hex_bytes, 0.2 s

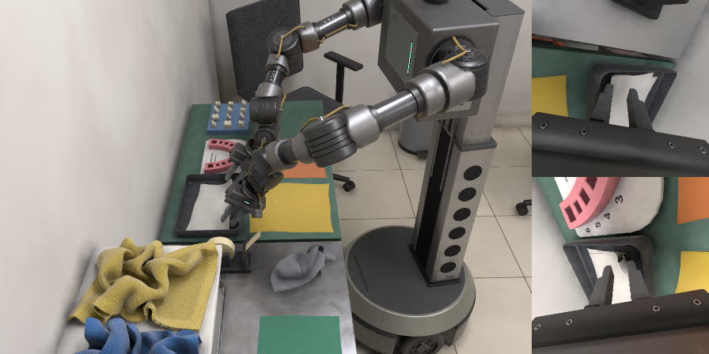R -158 1052 1303, -58 82 1, 82 58 0, 22. L -159 1051 1108, -57 82 1, -82 -57 1, 22. Base. Camera 1096, -3 63 78, 100 5 0

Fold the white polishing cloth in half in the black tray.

8027BF702800800800C627FE83D6FC800800800C50800800800
